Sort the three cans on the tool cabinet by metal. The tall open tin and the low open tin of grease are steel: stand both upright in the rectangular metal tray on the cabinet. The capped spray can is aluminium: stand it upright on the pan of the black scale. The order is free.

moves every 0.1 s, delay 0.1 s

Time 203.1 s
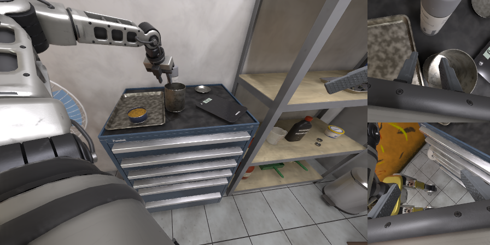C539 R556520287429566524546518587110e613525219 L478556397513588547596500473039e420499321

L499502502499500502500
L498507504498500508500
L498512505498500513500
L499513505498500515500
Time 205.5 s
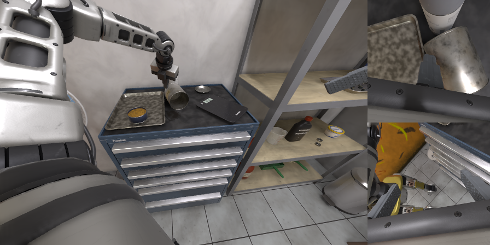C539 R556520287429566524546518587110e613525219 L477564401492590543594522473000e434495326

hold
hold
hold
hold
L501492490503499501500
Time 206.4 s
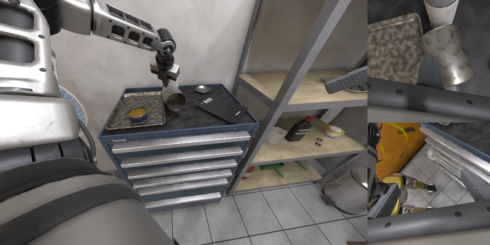C539 R556519287429566524546518587110e613525219 L479558393487583555594527481000e431489321

L506497479518493503500e507493498
L507499479518493503500e507503506
L507500480518492503540e513504509
L507503481518492503540e520506513
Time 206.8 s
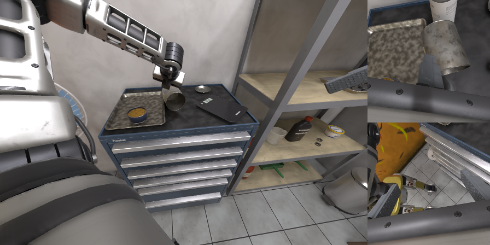C539 R556519287429566524546518587110e613525219 L481557383477564573594534499000e435488322

L507505481518493503540e523512517
L504512484518493503500e529516520
L502518487518493503500e538516519
L501523493515494502500
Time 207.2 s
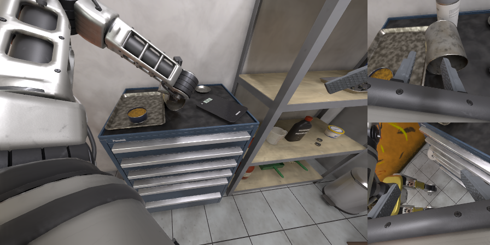C539 R556519287429566524546518587110e613525219 L483561376466541585591536519046e448494329

L499524498512495501500
L498516501
L499506501502499500500
hold
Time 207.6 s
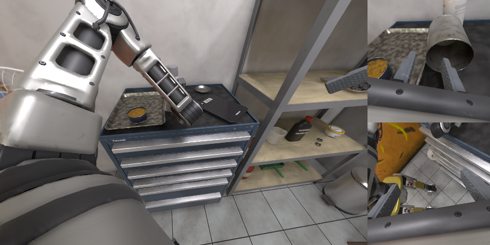C539 R556519287429566524546518587110e613525219 L483569375461528587589534529046e458499333

hold
L494503513
L488507525500500501500
L486508527
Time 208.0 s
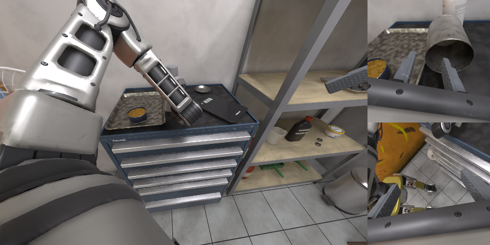C539 R556519287429566524546518587110e613525219 L482570379460528587589534530046e455500334

L488507523
L491505518500499500500
L494504513
L497503507
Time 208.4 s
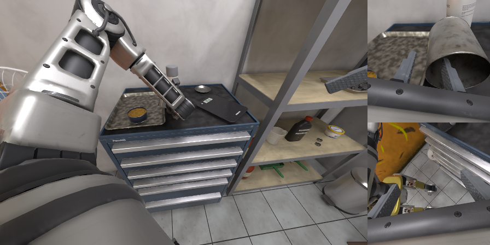C539 R556519287429566524546518587110e613525219 L477572388459527587589534530046e453502334

hold
hold
L500500499500500500460
L500500500500500500460
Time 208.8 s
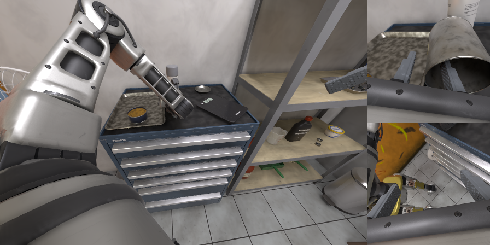C539 R556519287429566524546518587110e613525219 L477573389459528587589535530045e453503334

L500500500500500500468
hold
hold
hold
L501489498
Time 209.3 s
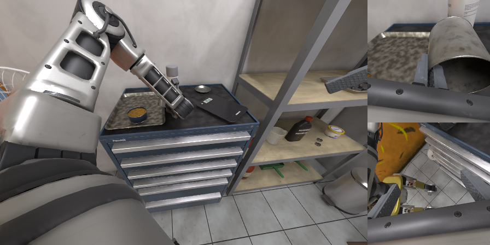C539 R556519287429566524546518587110e613525219 L477573389459527587589534531006e453503334

L502478496
L503470492
L503470489e488487492
L503481492e491494495
